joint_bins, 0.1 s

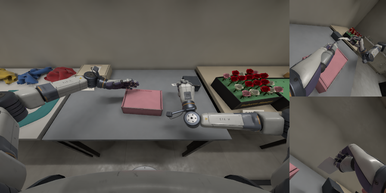R joints 67 57 -108 123 -51 -80 109, 563 -205 181, 91 -5 -41, 41 11 90, 0, tips 16 42 124, 21 53 125, 4 53 125, -13 49 120, -28 51 109. L joints 75 49 -94 83 -21 55 166, 512 97 164, -64 -69 -34, -75 65 11, 30, tips 55 -104 74, 27 -143 97, 4 -153 102, -18 -145 98, -40 -123 85. Torso joints 665. Base. Head 0 50. Camera 127 0 593, 65 0 -76, 0 -100 0

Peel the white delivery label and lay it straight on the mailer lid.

127 115 128 129 129 120 117 0 128 128 128 128 128 128 128 128 128 128 128 128 128 128 128 129 128 128 129 128 128 129 79 128 128 128 128 128 128 128 128 128 128 128 128 128 128 128 126 128 128 128 128 128
